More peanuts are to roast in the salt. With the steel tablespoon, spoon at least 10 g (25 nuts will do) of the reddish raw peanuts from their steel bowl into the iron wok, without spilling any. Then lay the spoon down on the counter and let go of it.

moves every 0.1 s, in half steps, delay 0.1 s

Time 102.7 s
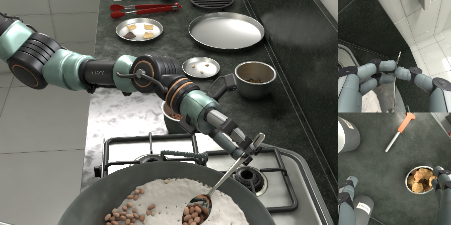C540 R401650286500600500565500576126t500425646i512574647m488574647e343619335 L530625373567514427468417455000t500509629i512494629m488495629e425635456

L473490484522500469500
L471488480522502469500
L471488480522502469500
L469486478524502468500
L467486478524502466500
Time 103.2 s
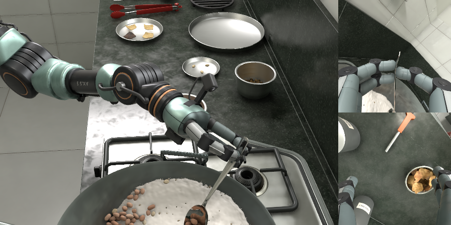C540 R401650286500600500565500576126t500425646i512574647m488574647e343619335 L524623368570510429447440440000t500509629i512494629m488495629e420639453

L464486476522504467500
L462488476522506467500
L465490478520506469500
L469492482516504475500
L477496487511502483500
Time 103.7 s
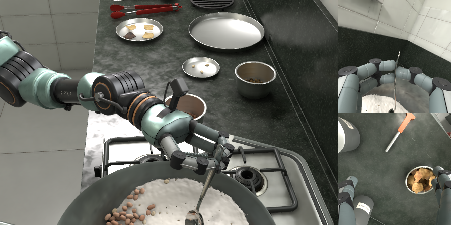C540 R401650286500600500565500576126t500425646i512574647m488574647e343619335 L516620362570504428432471433000t500509629i512494629m488495629e415642450

L486494493507502490500
hold
hold
hold
hold
hold
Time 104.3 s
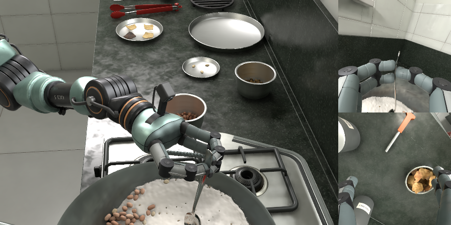C540 R401650286500600500565500576126t500425646i512574647m488574647e343619335 L513620360569502427429481432000t500509629i512494630m488495629e413643449

L498498504
hold
hold
hold
hold
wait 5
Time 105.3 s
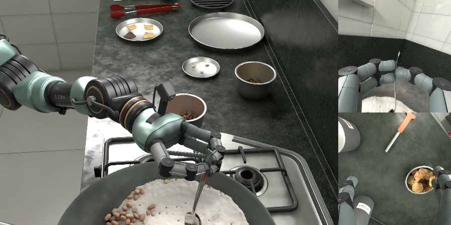C540 R401650286500600500565500576126t500425646i512574647m488574647e343619335 L513620360569502427429481432000t500509629i512494630m488495629e413643449

L507486524500500506500
L519476551499502514500
L531462584499502524500
L537456606502502530500i500505497
L535454620504502534500
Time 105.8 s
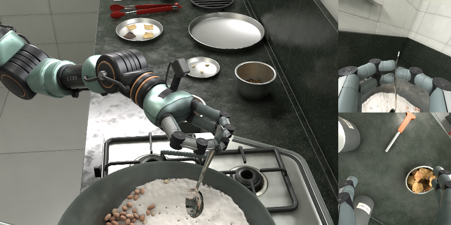C540 R401651285500600500565500576126t500425646i512574647m488574647e343619335 L518615372567511427431472433000t500509629i512494630m488495629e418641456

L529466618506500536500
L526478623508496538500
L522492623508492540500
L517514621510488539500
L516534623513484541500
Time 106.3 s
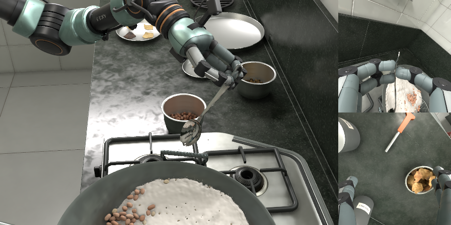C540 R401650286500600500565500576126t500425646i512574647m488574647e343619335 L526611403562536430445456429000t500509629i512494629m488495629e431629481

L511550620513482541500
L509556616512482539500
L505562612512482537500
L501564610512482537500
L497568610510480535500
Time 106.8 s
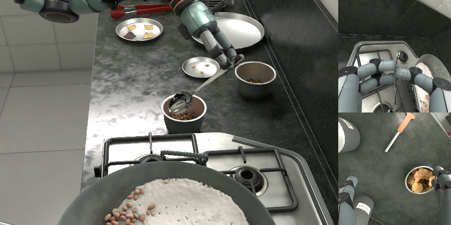C540 R401650286500600500565500576126t500425646i512574647m488574647e343619334 L528625433554563444474450418000t500509629i512494629m488495629e432619500

L493570611510480535500
L489572609510480533500
L487572609510478531500
L482570605510478529500
L477574608508478530500
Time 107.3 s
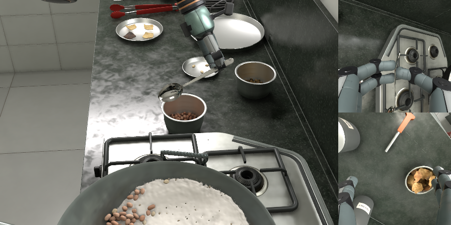C540 R401650286500600500565500576126t500425646i512574647m488574647e343619334 L527645461542581459505453412000t500509629i512494629m488495630e429612511

L472574604506480528500
L470576604506480526500
L466576600505480524500
L462578597505480522500
L458582595503480520500
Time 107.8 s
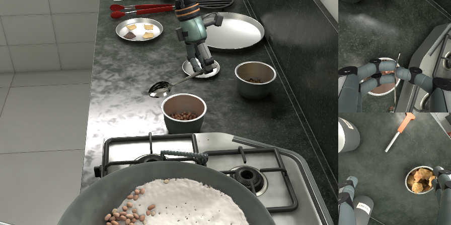C540 R401650286500600500565500576126t500425646i512574647m488574647e343619334 L520665488528591470531461413000t500509629i512494629m488495630e425609519

L454584591501480518500
L449584587501482516500
L447582583501482514500
L458574563503486510500
L472564540502490504500
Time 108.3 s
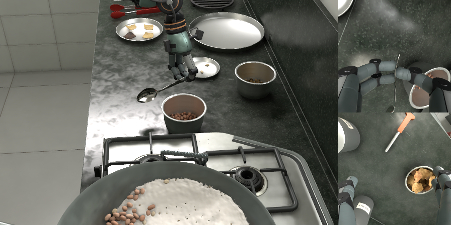C540 R401650286500600500565500576126t500425646i512574647m488574647e343619334 L508689512519595475551468420000t500509629i512494629m488495630e420611523

L485552515
L492540504
L496520498
hold
hold
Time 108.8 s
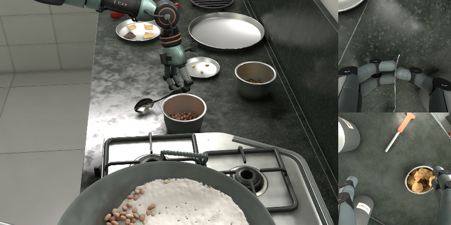C540 R401650286500600500565500576126t500425646i512574647m488574647e343618334 L506699514519595475553469421000t500509629i512494629m488495630e420617520

hold
L496496500
L496498500
L496502498
L496506498
L496506498
L496506500
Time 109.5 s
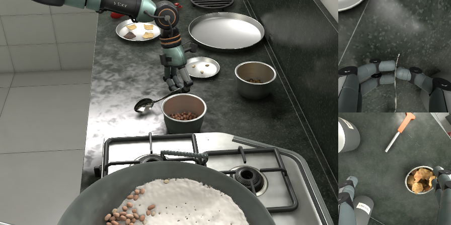C540 R401650286500600500565500576126t500425646i512574647m488574647e343619334 L506700514519595475553469421000t500509629i512494629m488495629e420618519

L496506500
L496506500
L498502498500500500500
hold
hold
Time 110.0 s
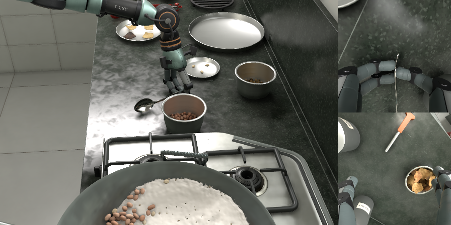C540 R401650286500600500565500576126t500425646i512574647m488574647e343619334 L506702514519595475553469421000t500509629i512494630m488495629e421619517

L496496500
Lt500495498i500504498m500505498
Lt500498499i500502499m500502499
L496494500t500501500i500499500m500499500
Lt500502500i500498500m500498500
L496494500t500503499i500497499m500497499
L496494500t500504500i500496500m500496500
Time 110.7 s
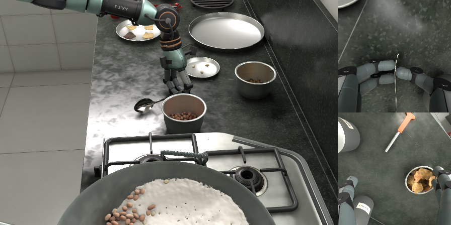C540 R401650286500600500565500576126t500425646i512574647m488574647e343619334 L506702514519595475553469421001t500511629i512492630m488493630e421619517

L496492500t500513501i500487500m500485500
Lt500515502i500485501m500482501
L496494500t500510501m500487500
L496494498i500493500m500494500
L498492498t500501500m500498500
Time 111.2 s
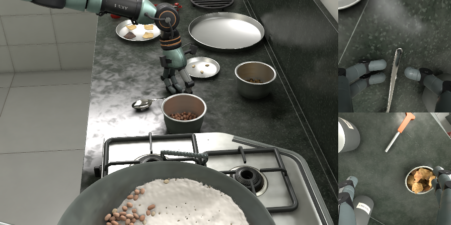C540 R401650286500600500565500576126t500425646i512574647m488574647e343619334 L506701514519595475553469421031t500525630i512478631m488477630e420619518

hold
L496492500t500500499
hold
hold
hold
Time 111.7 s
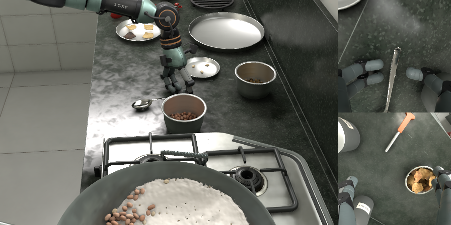C540 R401650286500600500565500576126t500425646i512574647m488574647e343619334 L506700514519595475553469421034t500526629i512475630m488475630e420618519

hold
hold
hold
L496496498
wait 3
R496496500 L496494500
R496486500e502484500 L496484500e502490498
R496470500e502468500 L496468500e502474496
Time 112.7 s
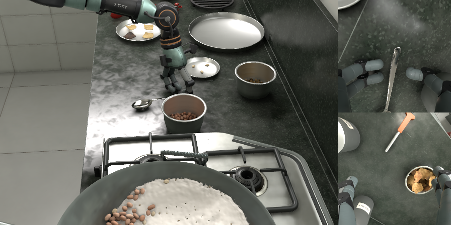C540 R401650286500600500565500576126t500425646i512574647m488574647e343619334 L506700514519595475553469421034t500526629i512475630m488475630e420618519

R496454500e502452500 L496452500e502458496
R496446500e504446498 L494444498e500452500
R496440500e504444498 L494438498e500448504
R496444500e504446498 L496442498e500450502
R496450500e502450500 L496448500e502456496
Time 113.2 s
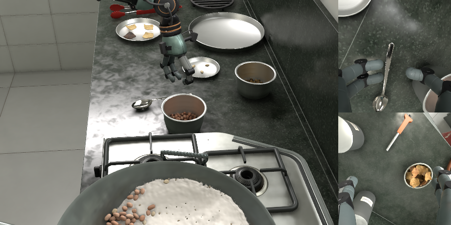C540 R401639286500600500565500576126t500425646i512574647m488574647e344608334 L506689514519595475553469421034t500526629i512475630m488475630e420607520

R496452500e502450500 L496450500e502456496
R496454500e502452500 L496452500e502458496
R496454500e502450500 L496450500e502458496
R496452500e502450500 L496450500e502456496
R496456500e502452500 L494454498e502460494
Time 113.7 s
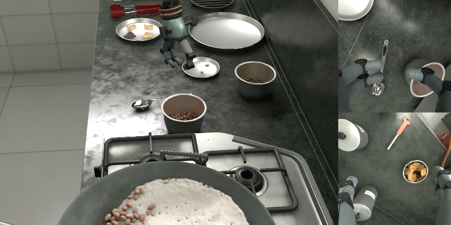C540 R401626286500600500565500576126t500425646i512574647m488574647e344594334 L506675514519595475553469421034t500526629i512475630m488475630e420593520

R498460500e500452500 L496460498e503462490
R496476500e500466502 L496474500e505476486
hold
hold
hold
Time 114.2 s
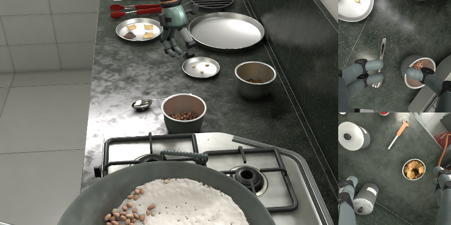C540 R401619286500600500565500576126t500425646i512574647m488574647e343587334 L506669514519595475553469421034t500526629i512475630m488475630e420587519

hold
hold
hold
R496498500
hold
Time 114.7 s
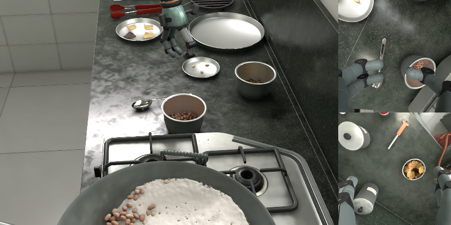C540 R401619286500600500565500576126t500425646i512574647m488574647e343588334 L506669514519595475553469421034t500526629i512475630m488475630e420587519

hold
hold
hold
hold
hold
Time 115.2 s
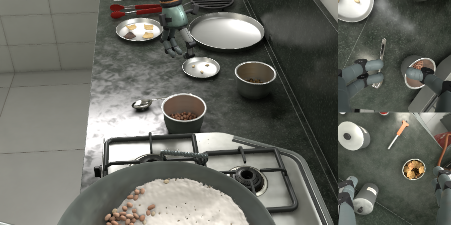C540 R401619286500600500565500576126t500425646i512574647m488574647e343588334 L506669514519595475553469421034t500526629i512475630m488475630e420587519

done
